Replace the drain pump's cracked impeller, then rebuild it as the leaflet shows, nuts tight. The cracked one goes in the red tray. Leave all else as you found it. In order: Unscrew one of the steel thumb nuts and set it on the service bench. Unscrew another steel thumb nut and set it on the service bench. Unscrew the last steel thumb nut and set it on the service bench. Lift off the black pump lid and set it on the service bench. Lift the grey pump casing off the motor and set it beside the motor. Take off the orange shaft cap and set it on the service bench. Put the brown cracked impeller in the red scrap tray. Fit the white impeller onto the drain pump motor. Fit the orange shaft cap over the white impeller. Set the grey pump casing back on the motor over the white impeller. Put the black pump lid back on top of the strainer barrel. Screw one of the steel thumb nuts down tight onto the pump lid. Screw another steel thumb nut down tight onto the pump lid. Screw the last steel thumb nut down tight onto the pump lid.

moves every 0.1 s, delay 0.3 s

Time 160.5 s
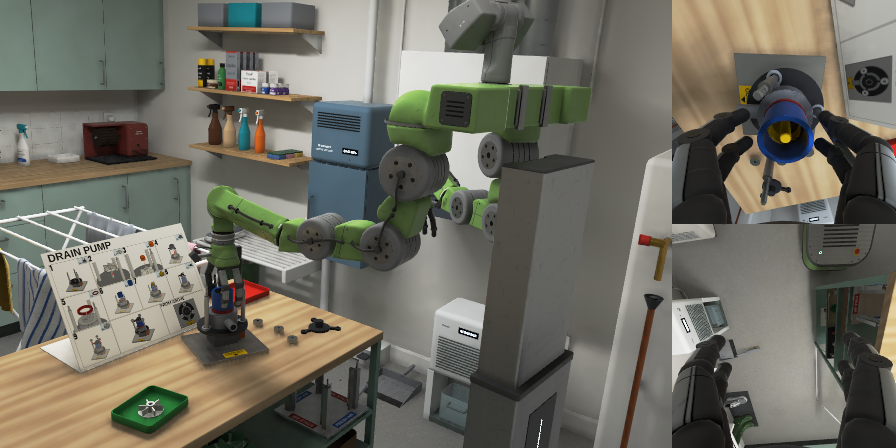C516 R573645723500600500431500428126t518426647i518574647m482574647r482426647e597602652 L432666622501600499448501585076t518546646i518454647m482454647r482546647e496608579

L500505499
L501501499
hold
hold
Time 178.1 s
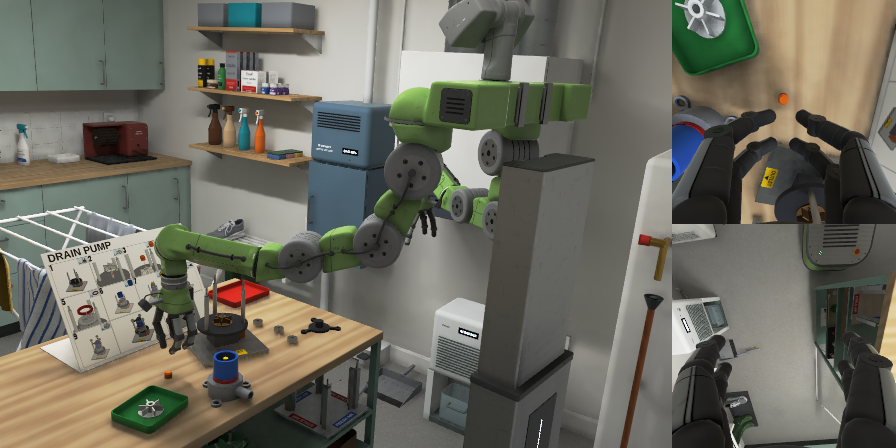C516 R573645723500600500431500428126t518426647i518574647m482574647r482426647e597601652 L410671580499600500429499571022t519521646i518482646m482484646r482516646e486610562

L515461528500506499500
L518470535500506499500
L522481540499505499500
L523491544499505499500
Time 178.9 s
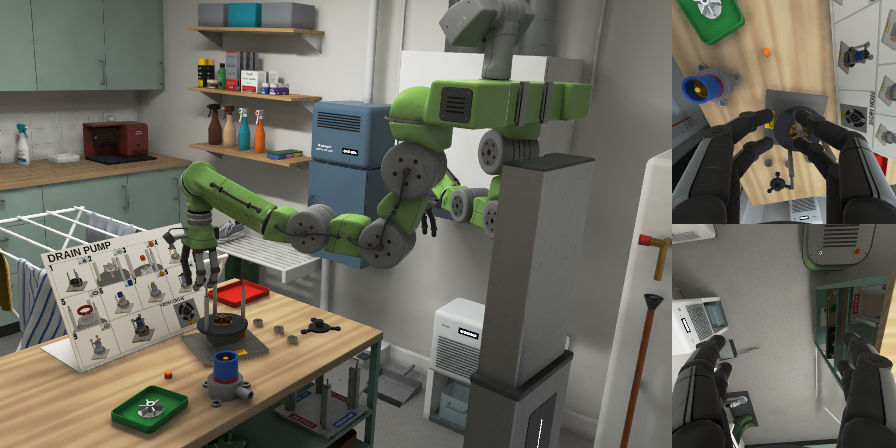C516 R573645723500600500431500428126t518426647i518574647m482574647r482426647e597601652 L423645606500600499442501582023t519519646i518480646m482480647r482520647e491599574

L510504517
hold
L501500500500500500500
hold
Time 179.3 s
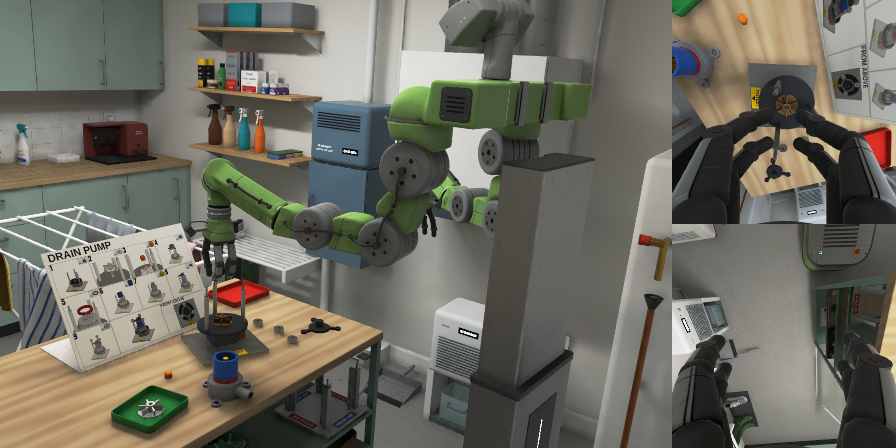C516 R573645723500600500431500428126t518426647i518574647m482574647r482426647e597601652 L431646621500600500448500585023t519519646i518480646m482480647r482520647e494600579

hold
hold
L501511498t500498500i500502500m500503500r500497500
L501524498t500496500i500505500m500505500r500495500
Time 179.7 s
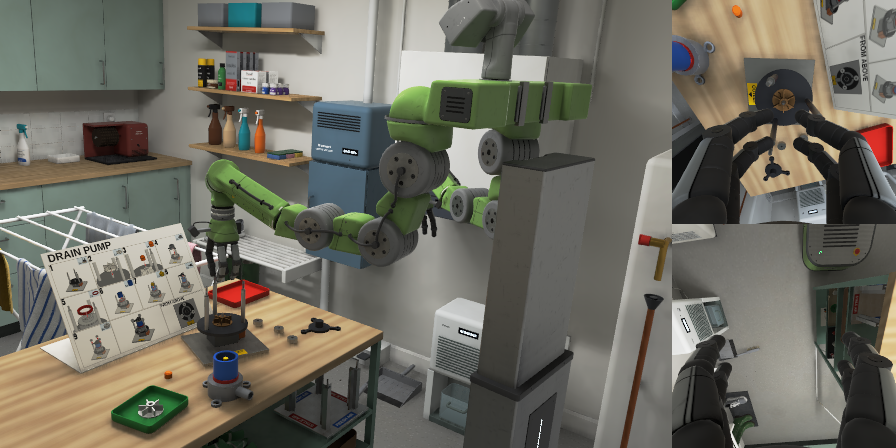C516 R573645723500600500431500428126t518426647i518574647m482574647r482426647e597601652 L431647622500600500448500586023t519519646i518480646m482480647r482520647e494600580

L501532498m500505500
L501533498t500496500i500505500m500505500r500495500
L501534498t500498500i500502500m500502500r500499500
L501534499t500497499i500505498m500506498r500494498
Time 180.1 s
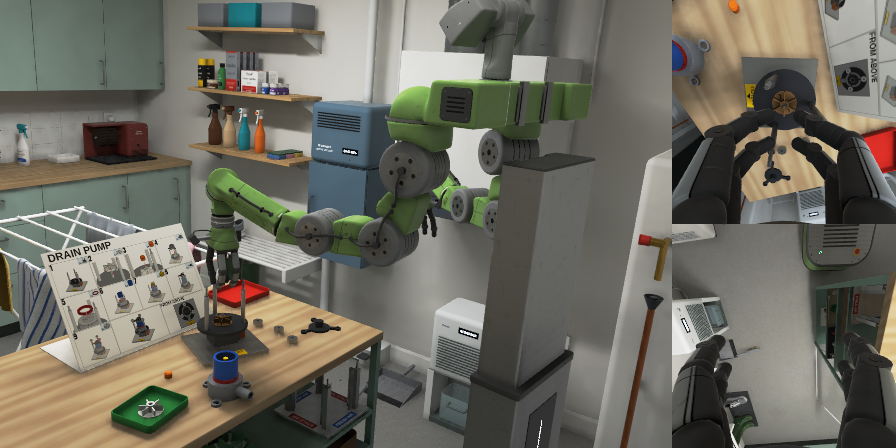C516 R573645723500600500431500428126t518426647i518574647m482574647r482426647e597601652 L431657622500600499448501585015t519516646i518484647m482484647r482515647e495605579

L501531499t500499500i500502500m500502500r500498500
L501527499t500499500i500503499m500503499r500497499
L501520499t500496499i500506498m500506498r500494498
L501514499t500501500i500500501m500501500r500499500
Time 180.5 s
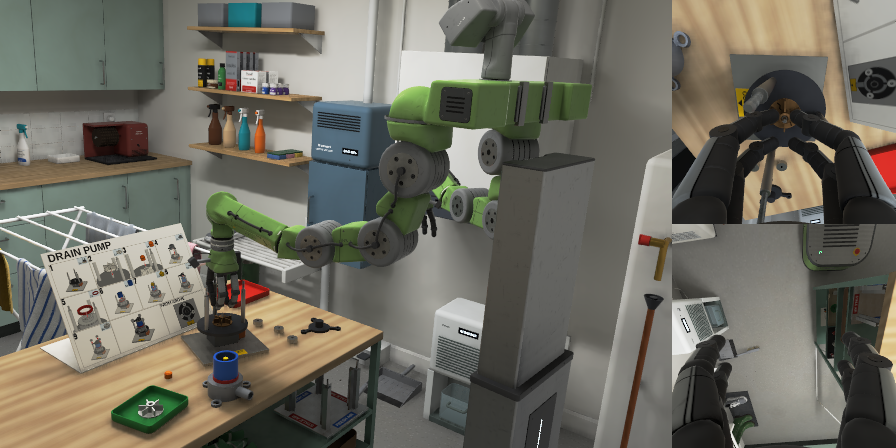C516 R573645723500600500431500428126t518426647i518574647m482574647r482426647e597601652 L431670622500600499448501586009t519513646i518488646m482489646r482511646e495612579

Lt500498499i500504499m500504499r500496499
L501501499t500501501i500497502m500496502r500504502
Li500497501
Lr500505502
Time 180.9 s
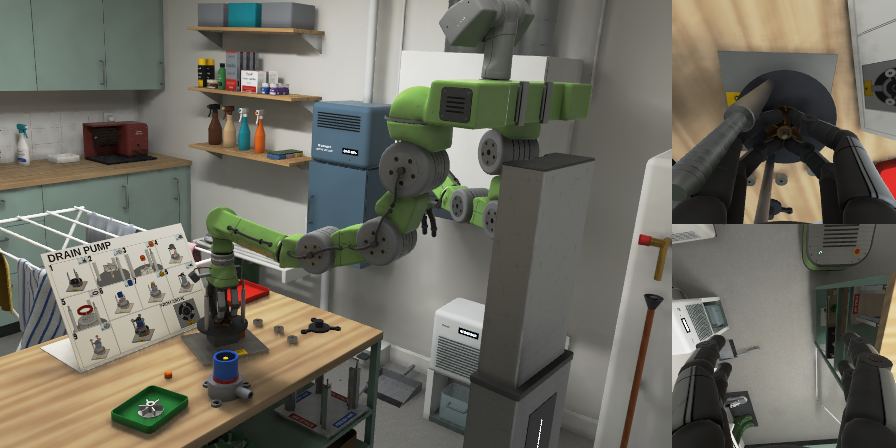C516 R573645723500600500431500428126t518426647i518574647m482574647r482426647e597601652 L431677622500600500448500585005t519512646i518491646m482491645r482509645e496614579

hold
L500500499t500498501i500501501m500501501r500499501
Lt500496501i500503501m500504501r500496501
Lt500495500i500504500r500495500
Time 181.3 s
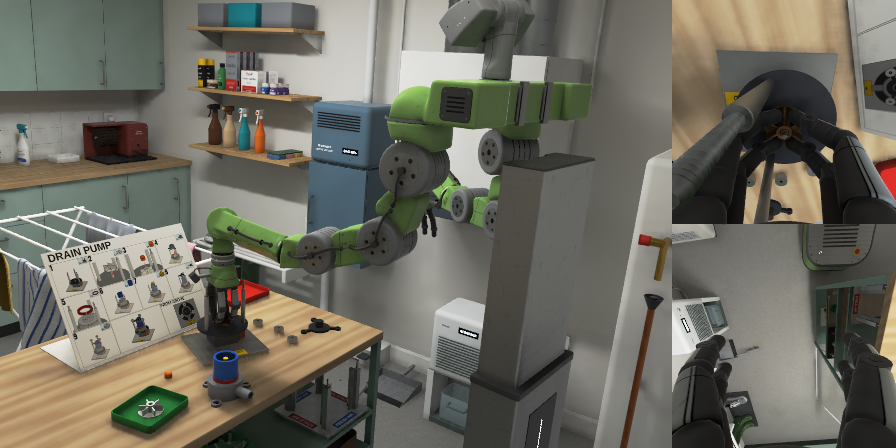C516 R573645723500600500431500428126t518426647i518574647m482574647r482426647e597601652 L431677622500600500448500586006t519512646i518490646m482490646r482511646e496614578

Lt500494500i500505500m500505500r500494500
L501498499t500494497i500508496m500509495r500491495
L501494499t500489494i500517491m500518490r500482490
L501487499t500484490i500524485m500524485r500475485
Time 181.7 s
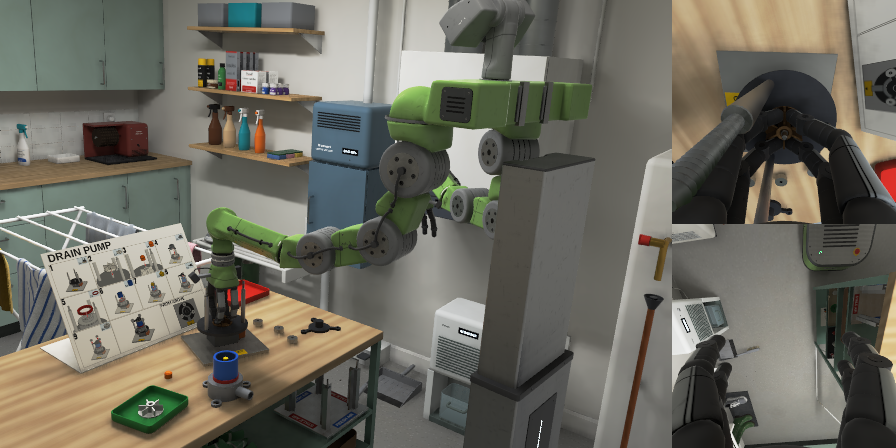C516 R573645723500600500431500428126t518426647i518574647m482574647r482426647e597601652 L431677622500600500448500585000t519507648i518492647m482492648r482508648e496614579

L500477499i500522487r500476486
L501470499m500522487r500477487
L501464499t500485492
L501462499
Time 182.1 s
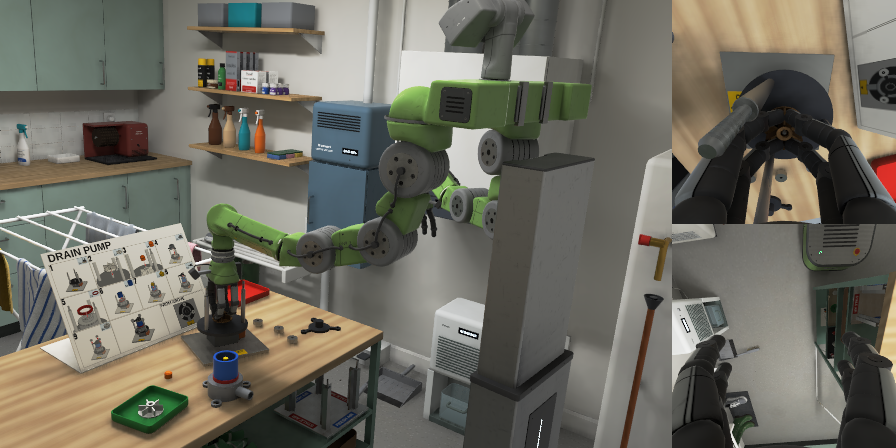C516 R573645723500600500431500428126t518426647i518574647m482574647r482426647e597601652 L431670622499600500448500586000t519506646i518494646m482494646r482507646e496613578

L500460499
L500460499500499499500
L500460498500498499500
L498461495500497499500
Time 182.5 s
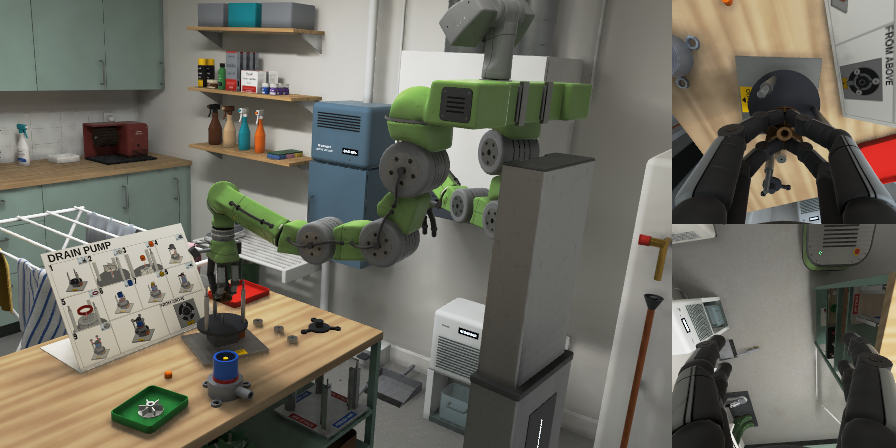C516 R573645723500600500431500428126t518426647i518574647m482574647r482426647e597601652 L431656621499600500448500585000t519506646i518494646m482494646r482507646e495606579

L493464486500495500500
L488469477499493500500
L482478466499492499500
L478485460500492499500
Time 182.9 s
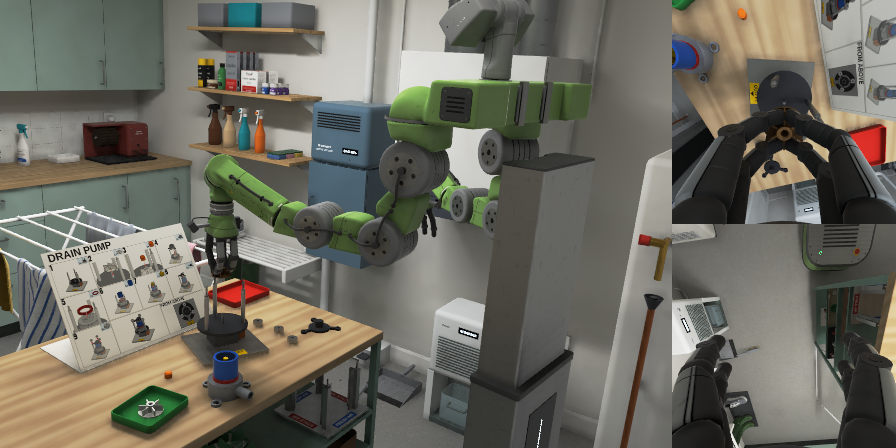C516 R573645723500600500431500428126t518426647i518574647m482574647r482426647e597601652 L429638618499600501443499582000t519506646i518494646m482494646r482507646e493597579

L481492464500493500500
L486496473500495500500
L493498485
L499499495499499501500
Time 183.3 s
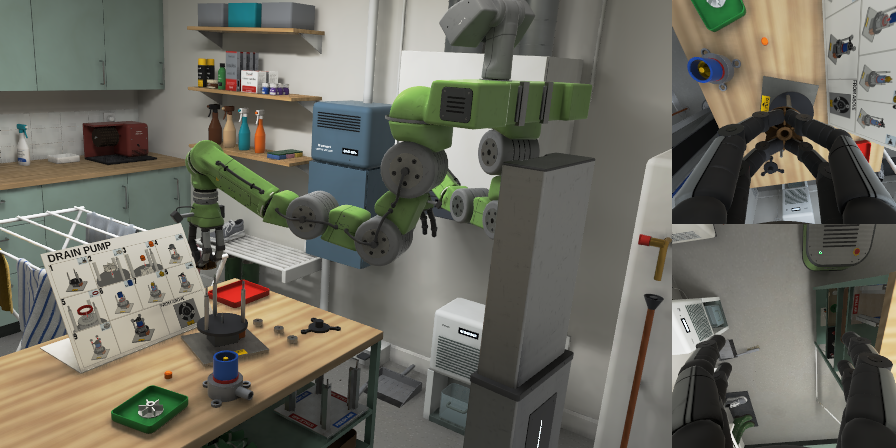C516 R573645723500600500431500428126t518426647i518574647m482574647r482426647e597601652 L421632605500600500435500576000t519506646i518494646m482494646r482507646e488592573

hold
hold
L501499499
hold
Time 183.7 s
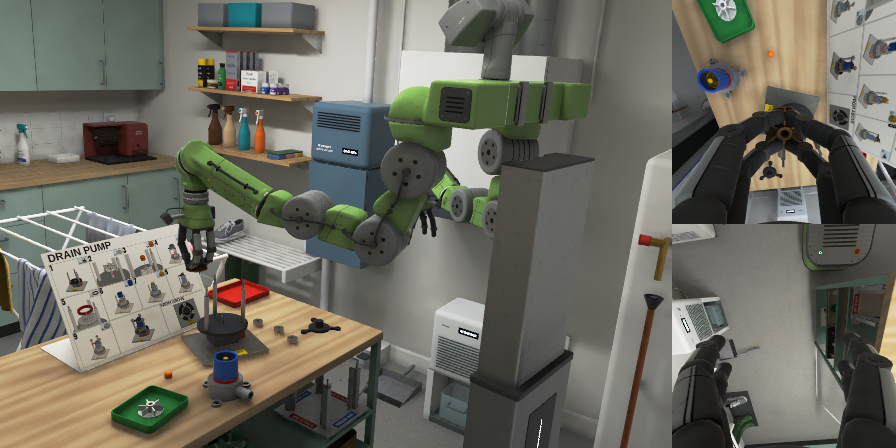C516 R573645723500600500431500428126t518426647i518574647m482574647r482426647e597601652 L419632601500600500433500574000t519506646i518494646m482494646r482507646e487592571

B500498500
B499493501
B499485502
L504498501500500500500 B498476502
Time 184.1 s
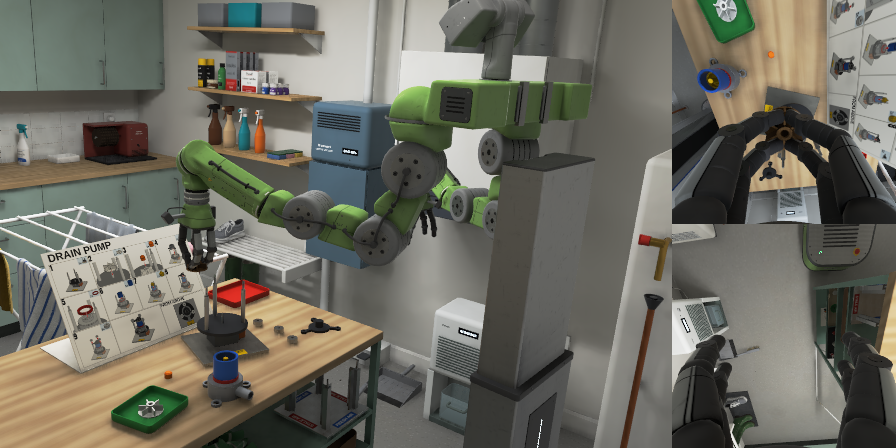C516 R573645723500600500431500428126t518426647i518574647m482574647r482426647e597601652 L419632601500600500433500574000t519506646i518494646m482494646r482507646e488592572

B498468502
B497461503
B497455504
B496449505
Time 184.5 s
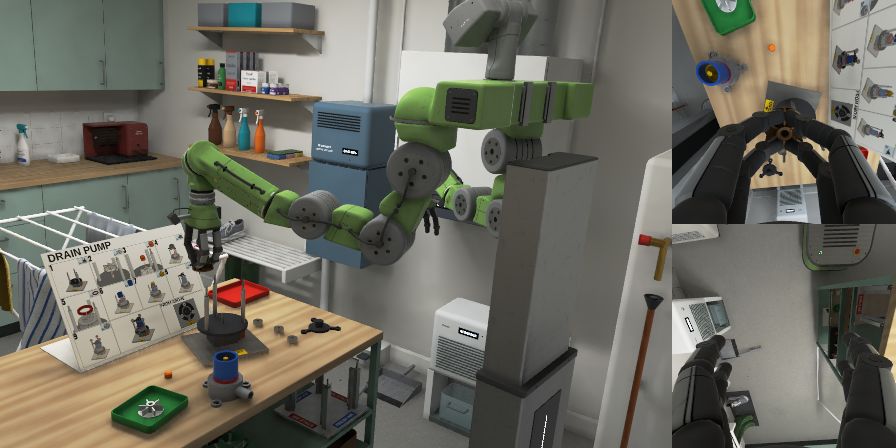C516 R580644730500600500431500427126t518426647i518574647m482574647r482426647e604601659 L427632607500600500432500574000t519506646i518494646m482494646r482507646e495591577

B496445505
B496441505
L501499500 B496439505
B496437506
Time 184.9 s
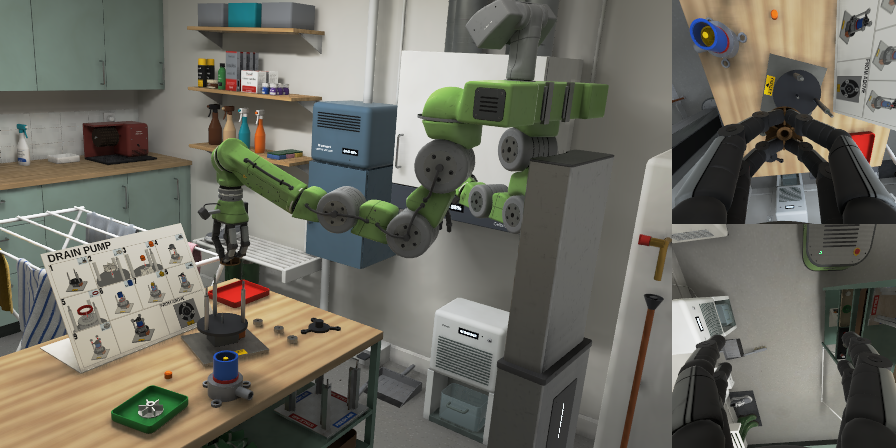C516 R592645743500600500432500427126t518426647i518574647m482574647r482426647e619601673 L441632618500600500432500573000t519506646i518494646m482494646r482507646e510591590

B496437506
L502499500 B496438505
B496440505
B496442505
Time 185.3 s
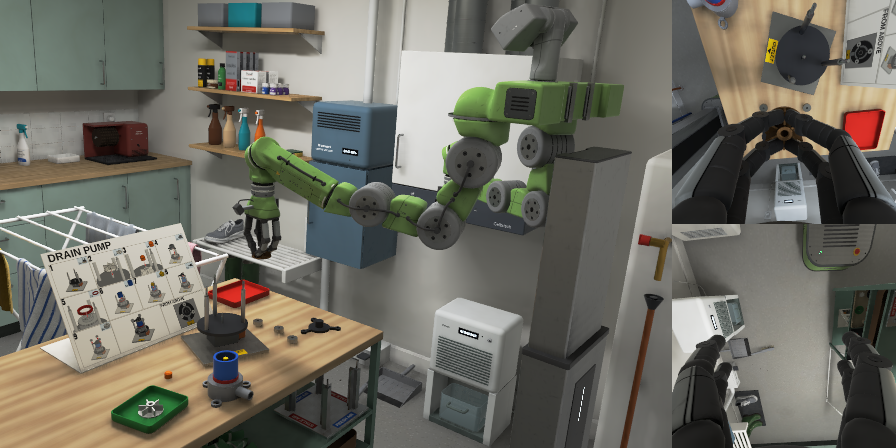C516 R612645764500600500434500425126t518426647i518574647m482574647r482426647e637601692 L463632636500600500430500572000t519506646i518494646m482494646r482507646e530591608

B496446505
B496452504
B497458504
B497464503
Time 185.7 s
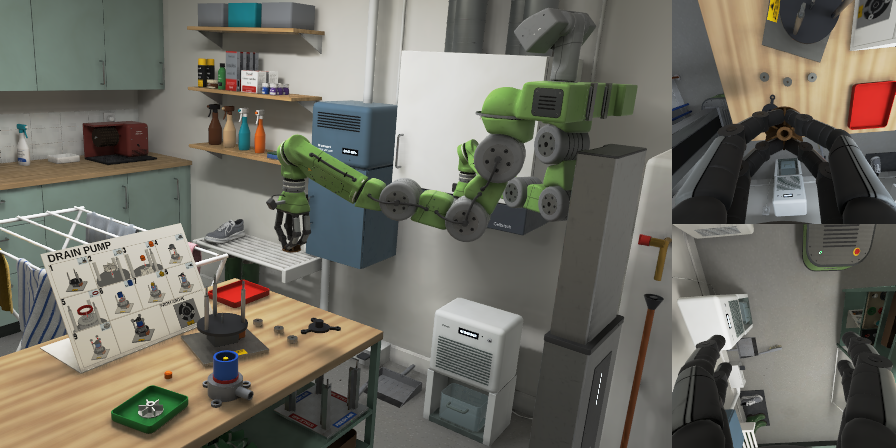C516 R626645779500600500435500424126t518426647i518574647m482574647r482426647e654601710 L479632650500600500429500571000t519506646i518494646m482494646r482507646e548591624

B498471503
B499479502
B499487501
B500495500
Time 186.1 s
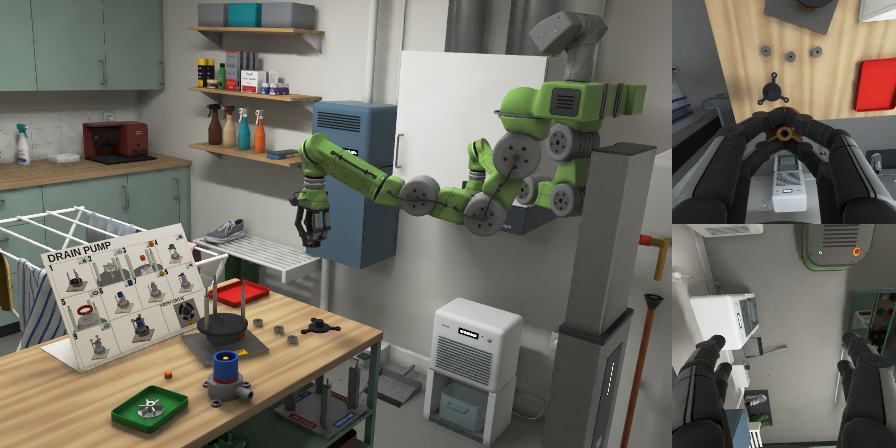C516 R636645790500600500435500424126t518426647i518574647m482574647r482426647e664601721 L490632660500600500429500570000t519506646i518494646m482494646r482507646e559592634

B504499499
B512499498
B520497498
B528495497
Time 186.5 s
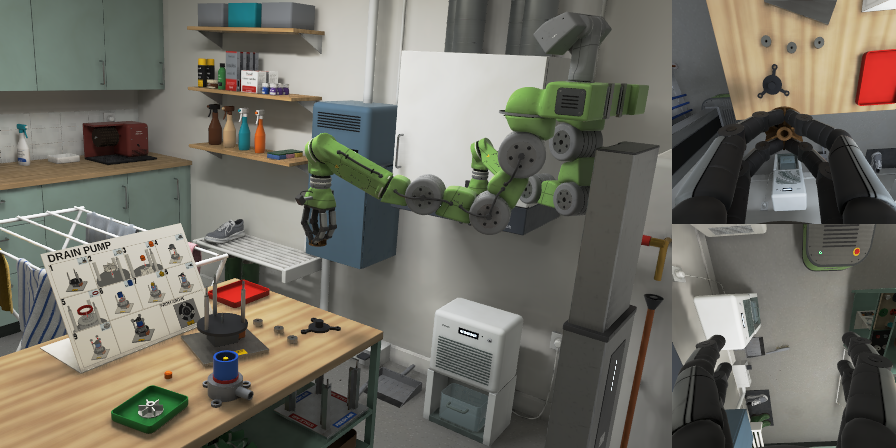C516 R637645793500600500435500424126t518426647i518574647m482574647r482426647e666601724 L492632662500600500429500570000t519506646i518494646m482494646r482507646e561591637

B535494495
B540492494
B545491494
B548491494
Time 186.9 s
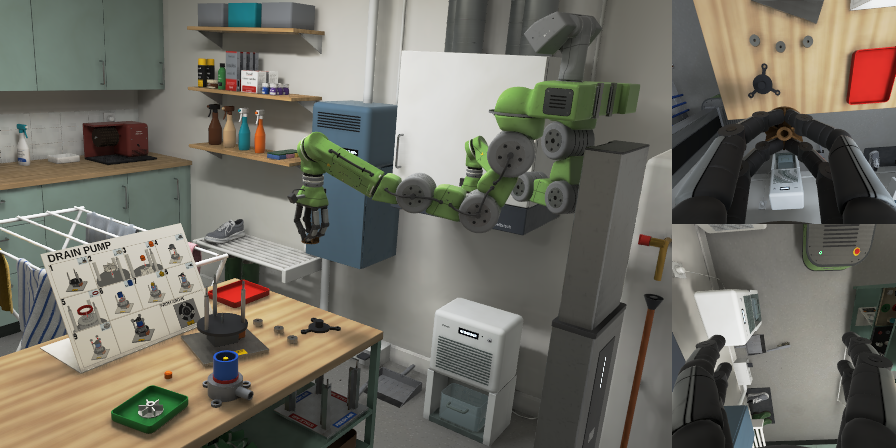C516 R630645803500600500434500425126t518426647i518574647m482574647r482426647e659601733 L483632674500600500429500571000t519506646i518494646m482494646r482507646e554591647

B550492493
B551491493
B551491493
B549491494
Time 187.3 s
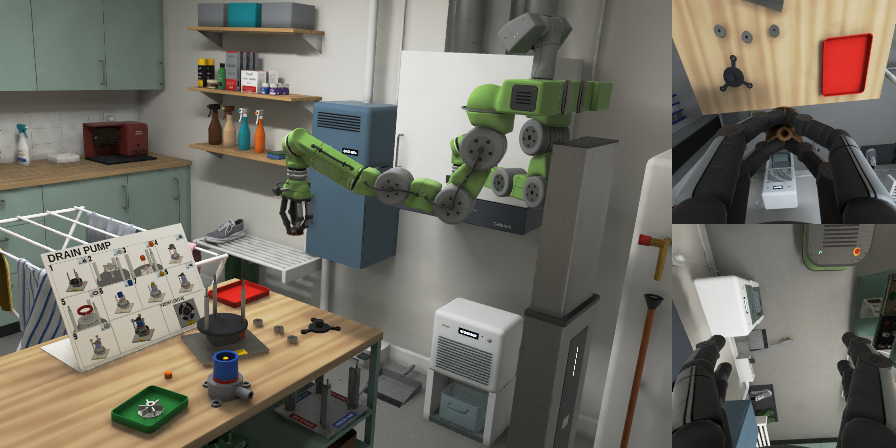C516 R620645821500600500433500426126t518426647i518574647m482574647r482426647e648601749 L470632695500600500431500572000t519506646i518494646m482494646r482507646e541591665

B546491494
B542492494
B537493495
B530495496
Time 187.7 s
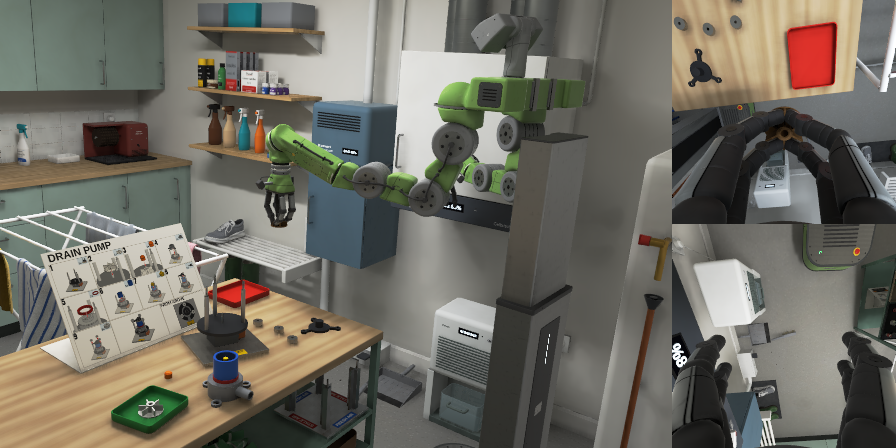C516 R610645836500600500432500427126t518426647i518574647m482574647r482426647e637601766 L459632712500600500432500573000t519506646i518494646m482494646r482507646e528591684

B523496497
B515497498
B508499499
hold
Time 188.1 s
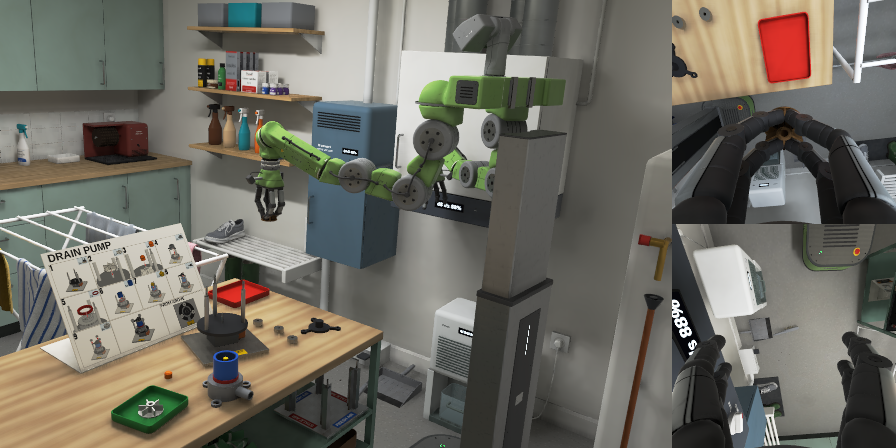C516 R604645848500600500431500428126t518426647i518574647m482574647r482426647e630601776 L450632727500600500433500574000t519506646i518494646m482494646r482507646e520591696

hold
hold
hold
hold
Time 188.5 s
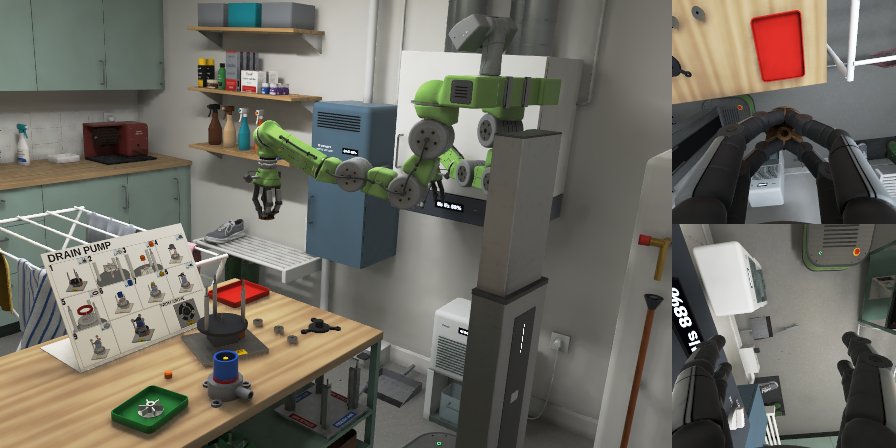C516 R604644848500600500431500428126t518426647i518574647m482574647r482426647e628601778 L450632727500600500433500574000t519506646i518494646m482494646r482507646e518591698

hold
hold
hold
hold
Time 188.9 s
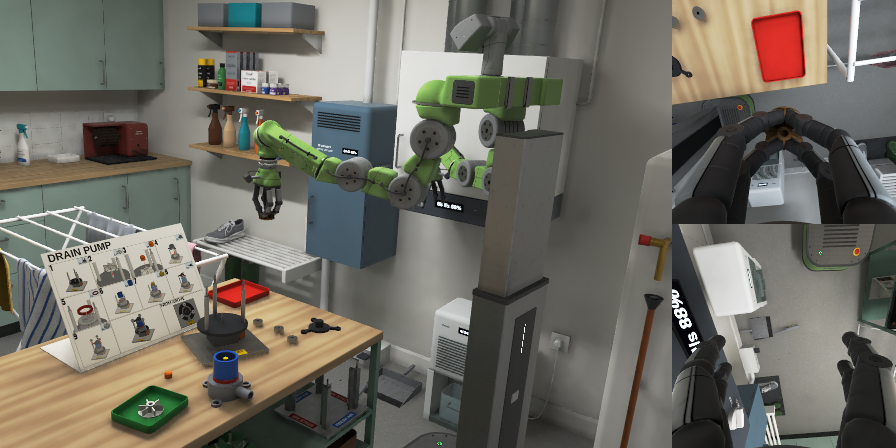C516 R603645849500600500431500428126t518426647i518574647m482574647r482426647e628601778 L450632728500600500433500574000t519506646i518494646m482494646r482507646e518591698

L495499487500499500500
L487503476500498500500
L483514469500496500500
L481525467500496500500
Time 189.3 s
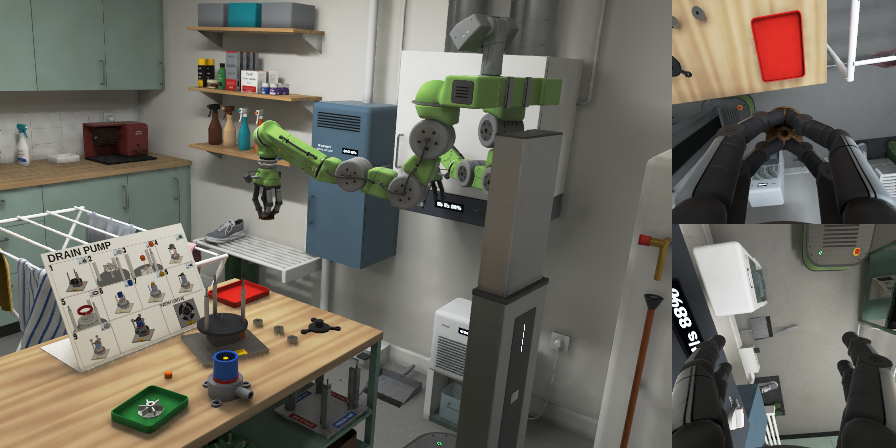C516 R604645849500600500431500428126t518426647i518574647m482574647r482426647e628601778 L448632724500600500432500574000t519506646i518494646m482494646r482507646e518591697

L484537471500496500500
L488544477500495501500
L493548484500495501500
L496550489501495501500
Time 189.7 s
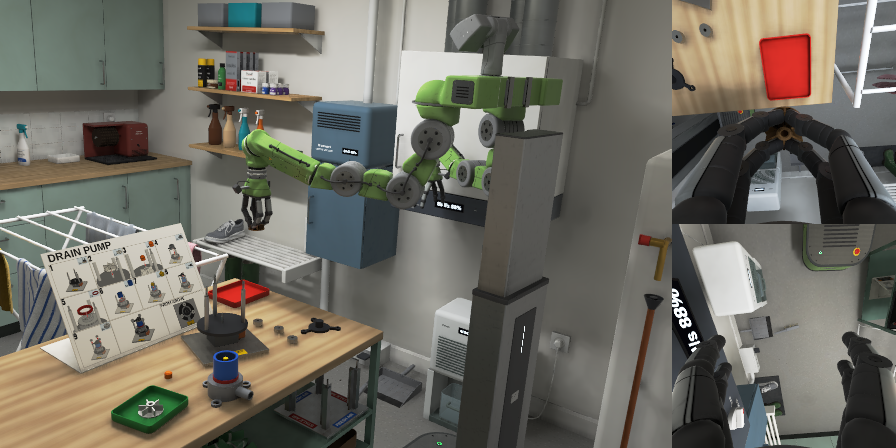C516 R604645849500600500431500428126t518426647i518574647m482574647r482426647e628601778 L441643713501600500429501570000t519506646i518494646m482494646r482507646e513596692

L498550493500496501500m500521489
L499548496500496501500
L500539498500496502500
L500528499
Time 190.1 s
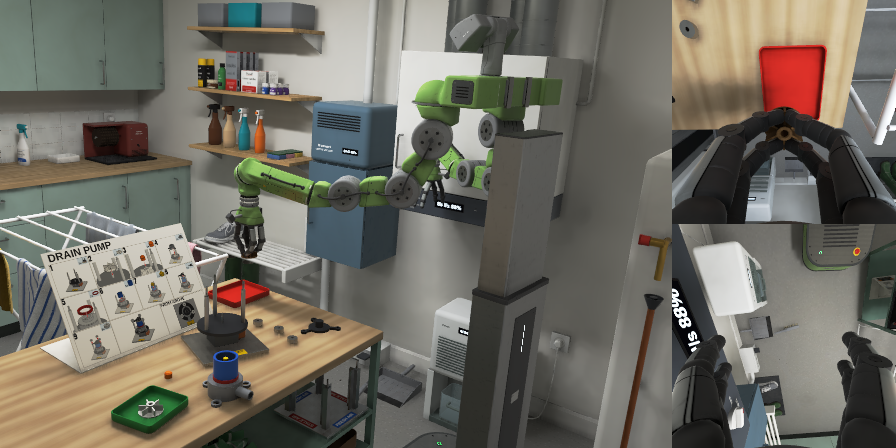C516 R604645849500600500431500428126t518426647i518574647m482574647r482426647e628601778 L438664707501600500424501565000t519506646i518494646m482494646r482507646e512607689

L501514500501499501500
hold
hold
hold
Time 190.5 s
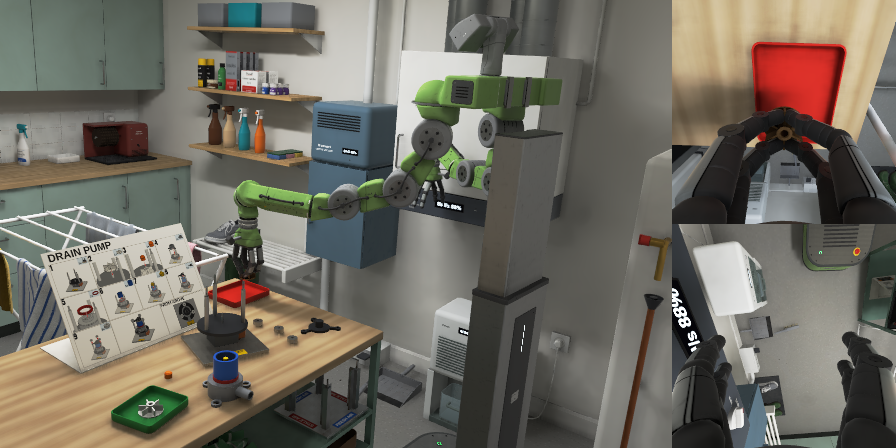C516 R604645849500600500431500428126t518426647i518574647m482574647r482426647e628601778 L437677707501600500421501562000t519506646i518494646m482494646r482507646e513611689

hold
hold
hold
L501500500
L501502500
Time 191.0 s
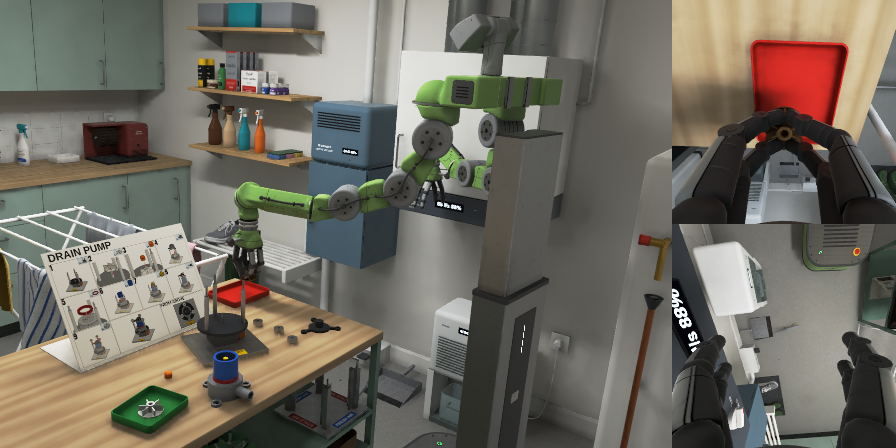C516 R604645849500600500431500428126t518426647i518574647m482574647r482426647e628601778 L438677707500600500421500562000t519506646i518494646m482494646r482507646e513611689

hold
hold
hold
hold
L501509500
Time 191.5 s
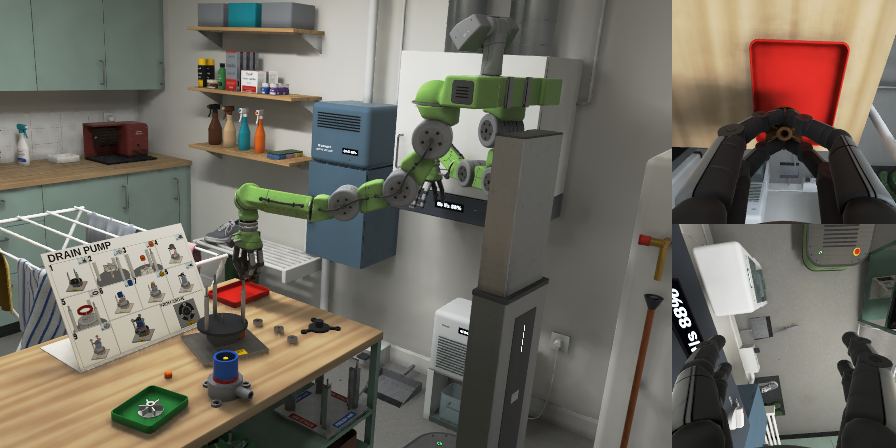C516 R604645849500600500431500428126t518426647i518574647m482574647r482426647e628601778 L438678707500600500421500562000t519506646i518494646m482494646r482507646e513612689

L501520500
L502526500
L501524500
L501519499
L501512499500500501500
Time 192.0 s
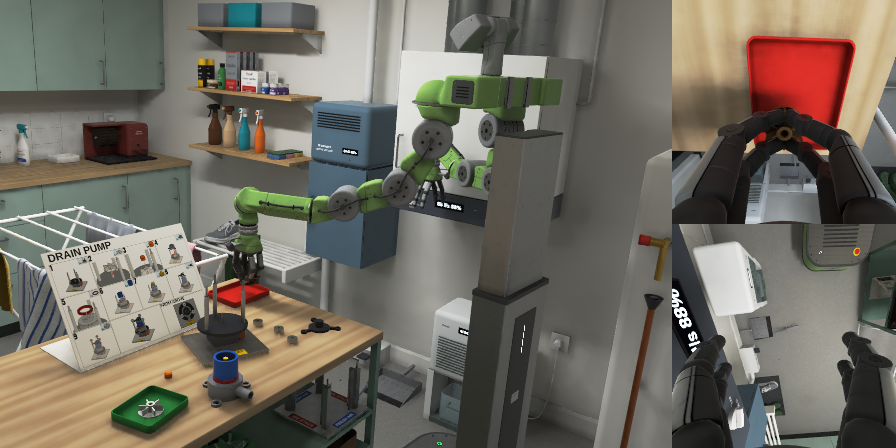C516 R604645849500600500431500428126t518426647i518574647m482574647r482426647e628601778 L438684707501600500421500562000t519506646i518494646m482494646r482507646e512613689

hold
L502501500
hold
hold
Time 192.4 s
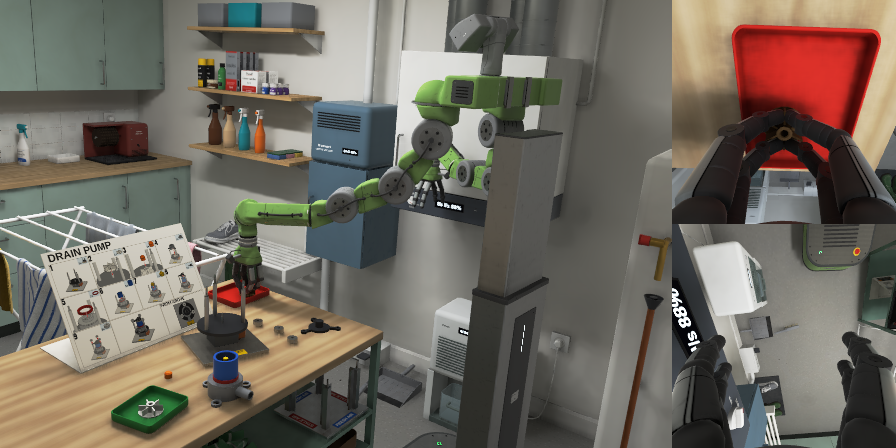C516 R604645849500600500431500428126t518426647i518574647m482574647r482426647e628601778 L438692707501600500421500562000t519506646i518494646m482494646r482507646e511614689

Lt500488494i500516492m500517492r500482491
Lt500496498i500506497m500506497r500494497
Lt500501500i500499500m500499500r500501500
Lt500501500i500499500m500499500r500501500
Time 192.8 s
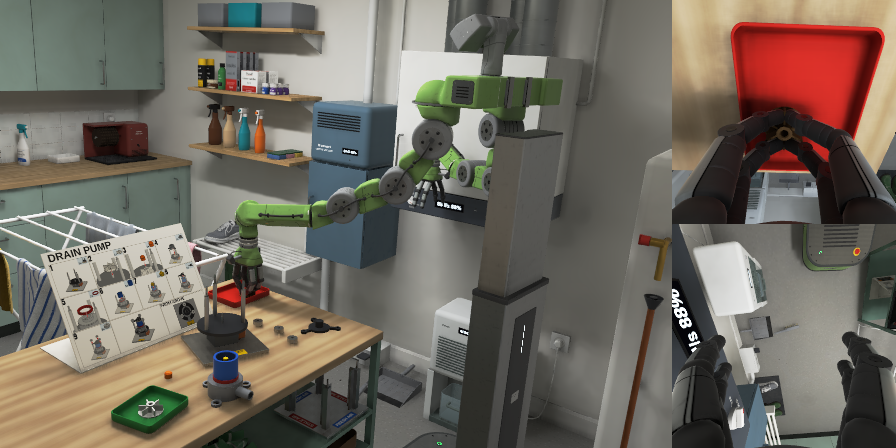C516 R604645849500600500431500428126t518426647i518574647m482574647r482426647e628601778 L438692707500600500421500562000t519506646i518494646m482494646r482507646e512614689

Lt500502500i500499500m500498500r500502500
Lt500502500i500498500m500498500r500502500
Lt500502500m500497500r500502500
Li500497500r500502500
L501499499m500497500r500503500
L501495499
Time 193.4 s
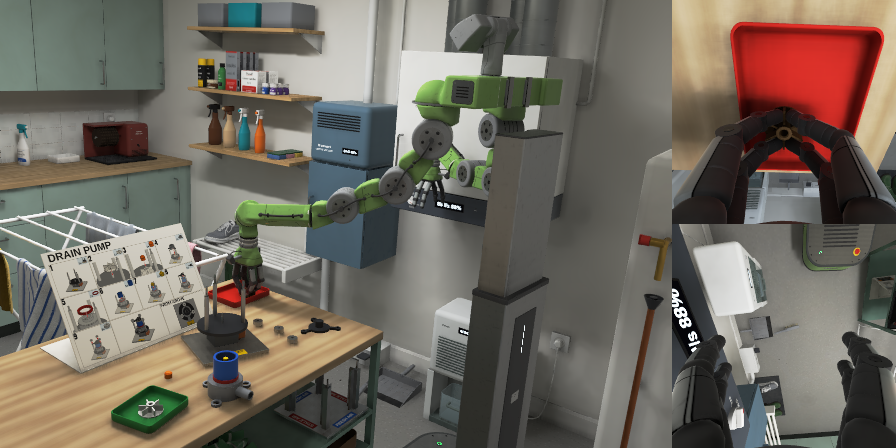C516 R604645849500600500431500428126t518426647i518574647m482574647r482426647e628601778 L438692707500600500421500562002t519510646i518491646m482492646r482509646e512614689

L501491499
L501487500m500498500
L501486500t500501500m500499500
hold
L501496500i500499501m500499501
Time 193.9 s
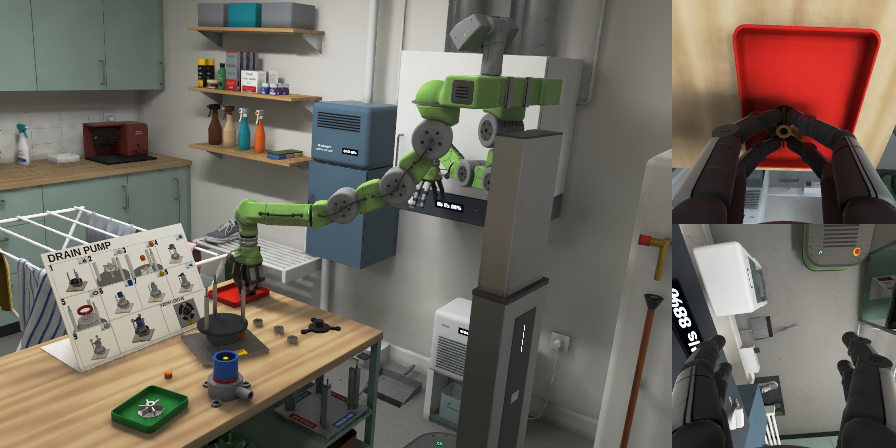C516 R604645849500600500431500428126t518426647i518574647m482574647r482426647e628601778 L438689707500600500421500562005t519510646i518489646m482489646r482512646e512614689

hold
Lt500501500
L501498499500498500500
L501487499500489500500
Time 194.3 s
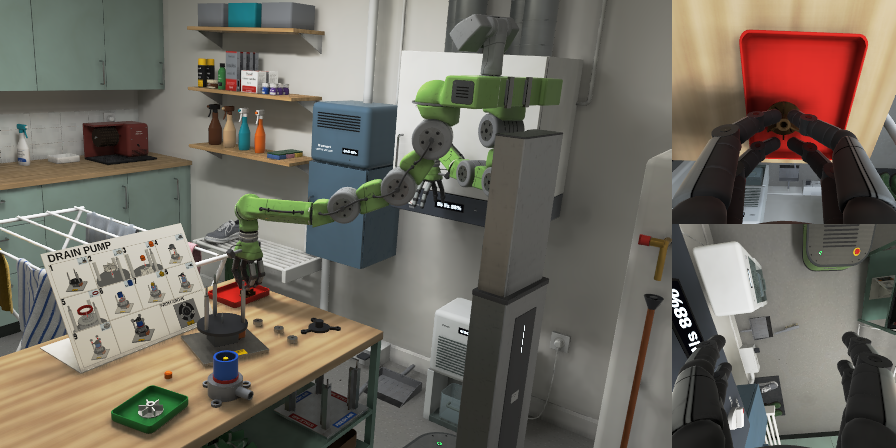C516 R604645849500600500431500428126t518426647i518574647m482574647r482426647e628601778 L438686707500600500421500562007t519511646i518488646m482488647r482512646e512613689

L501474498500479500500
L501462497500468500500
L501455496500460500500
L501452493500457499500
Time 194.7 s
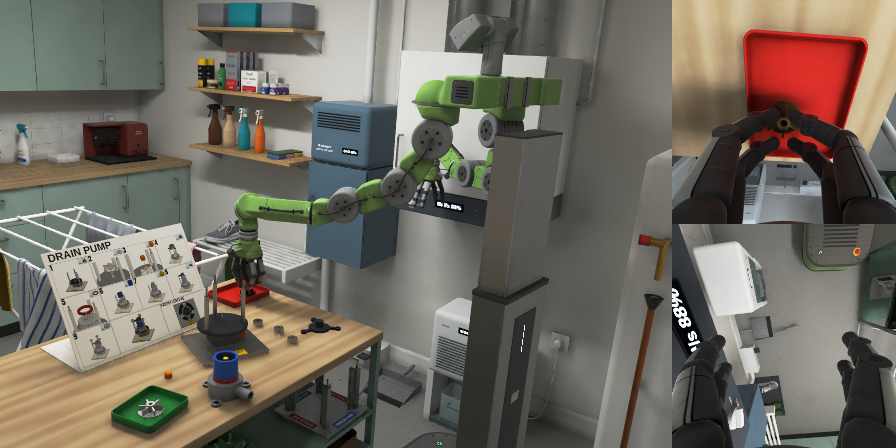C516 R603645849500600500431500428126t518426647i518574647m482574647r482426647e628601778 L437683707500600500415500553008t519512646i518488647m482488647r482512646e513613689

L501451490500456499500
L501452484500456499500
L501455478500456499500
L500463471500457499500
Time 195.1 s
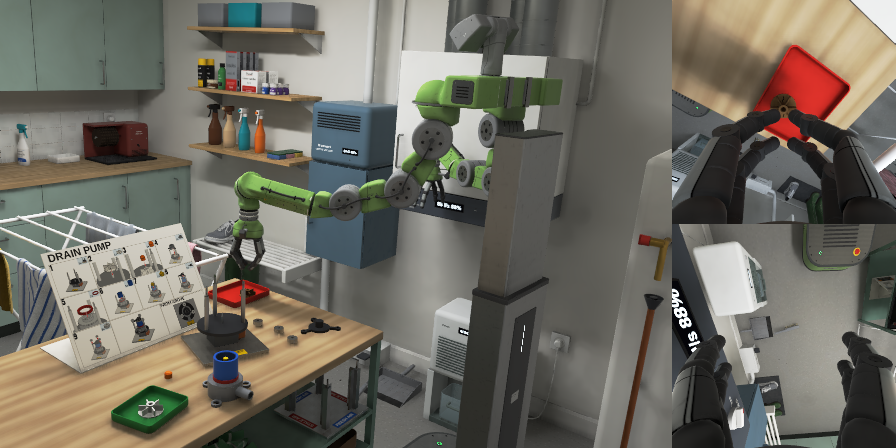C516 R604645849500600500431500428126t518426647i518574647m482574647r482426647e628601778 L438664705499600500400499497008t519512646i518488647m482488647r482512646e513609688

L500472467500460499500
L500482469500468499500
L501491475500477499500
L501497486499488499500
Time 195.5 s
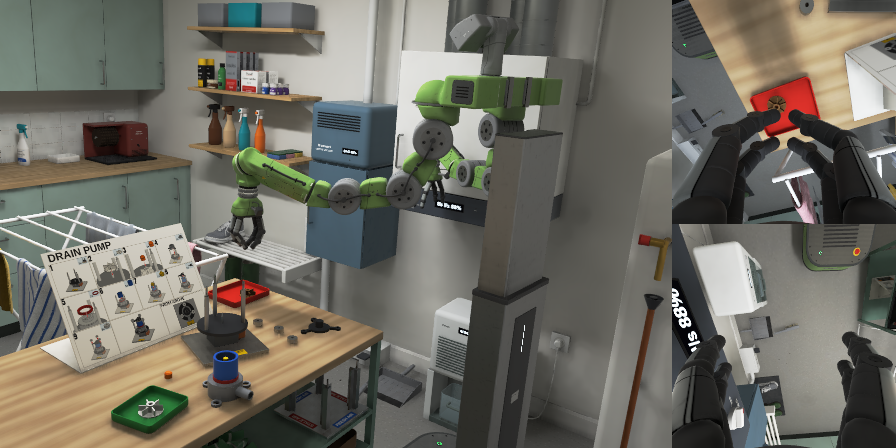C516 R604645849500600500431500428126t518426647i518574647m482574647r482426647e628601778 L437647695499600501422500437008t519512646i518488647m482488647r482512646e511605683

L501499495499496499500
hold
hold
hold
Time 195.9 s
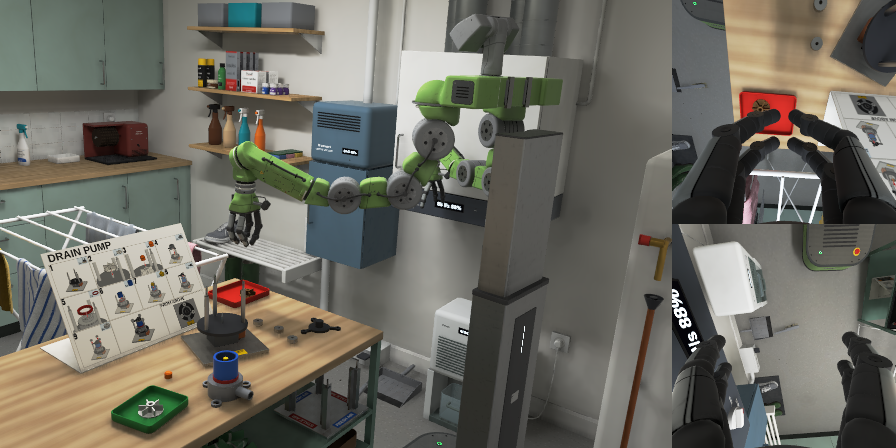C516 R604645849500600500431500428126t518426647i518574647m482574647r482426647e628601778 L437644686500600500443500418008t519512646i518488647m482488647r482512646e511604680

hold
hold
L502499499
hold
hold
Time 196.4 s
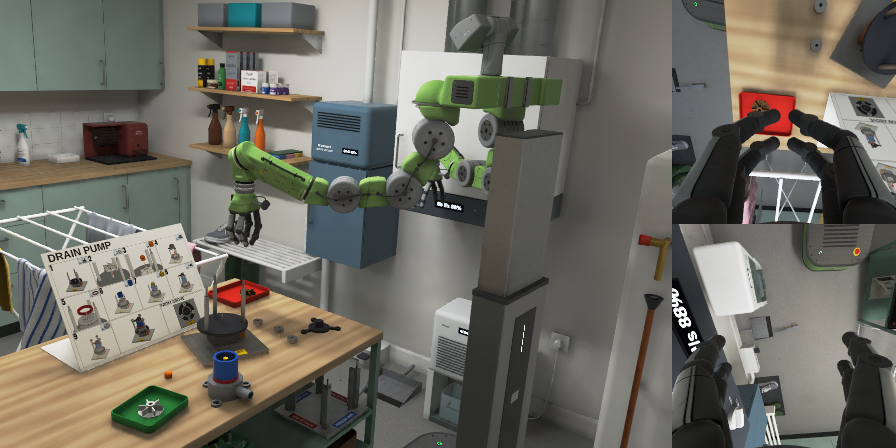C516 R604645849500600500431500428126t518426647i518574647m482574647r482426647e628601778 L437644686500600500443500418008t519512646i518488647m482488647r482512646e511603680

hold
B497501500
B489502501
B477504502
B465506504
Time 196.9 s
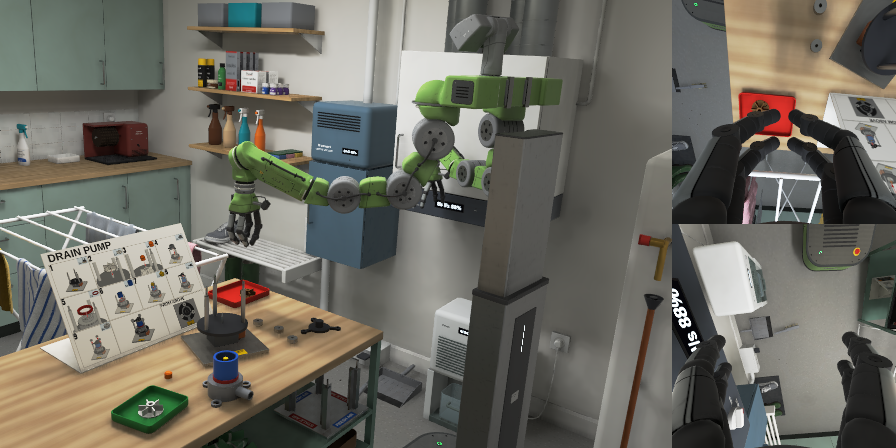C516 R604645848500600500431500428126t518426647i518574647m482574647r482426647e628601778 L437644686501600500443500418008t519512646i518488647m482488647r482512646e511603680

B455508505
B446509506
B440510506
B437511506
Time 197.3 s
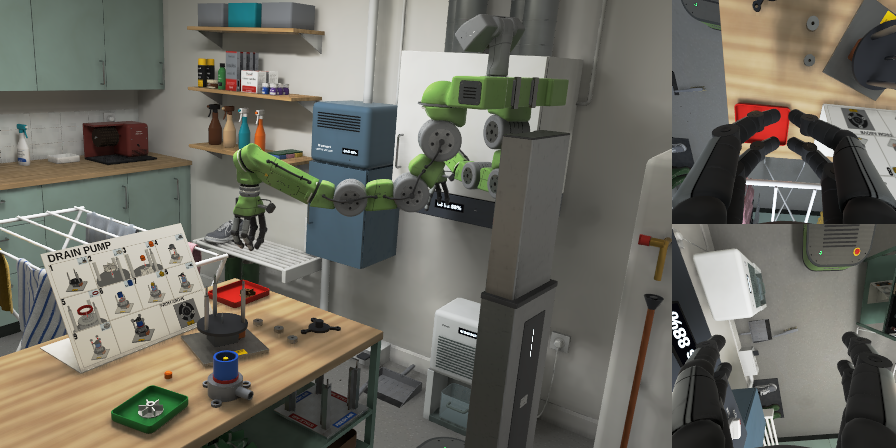C516 R610645838500600500431500427126t518426647i518574647m482574647r482426647e636601766 L445644673501600499444500417008t519512646i518488647m482488647r482512646e520604667

B436511506
B438511507
B442510507
B448509505
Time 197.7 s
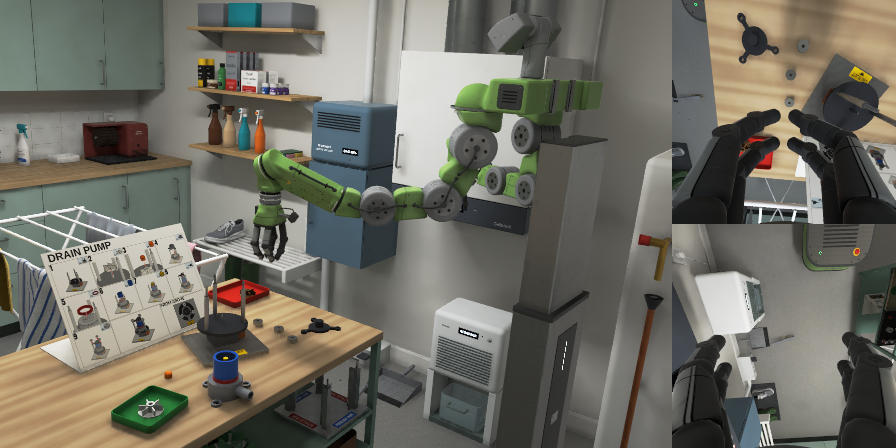C516 R625644814500600500433500426126t518426647i518574647m482574647r482426647e651601745 L463643647500600500445500416008t519512646i518488647m482488647r482512646e536603644

B455508504
B466506504
B478504503
B489502501
